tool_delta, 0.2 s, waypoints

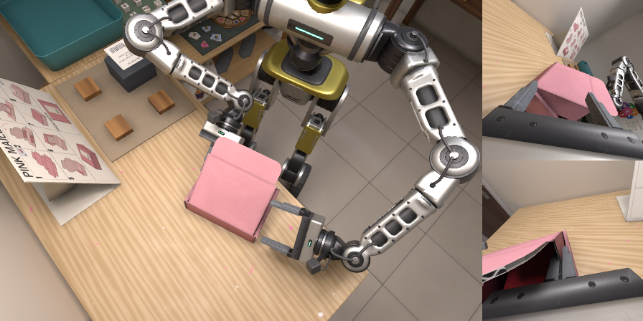R -39 820 364, -41 45 -79, -87 5 49, 2. L 127 787 208, -88 24 42, 16 -67 72, 92. Base. Camera 920, 6 90 43, 100 -7 0

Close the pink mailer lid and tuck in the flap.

R499500500500499500501 L507481570486496500504 B500500500
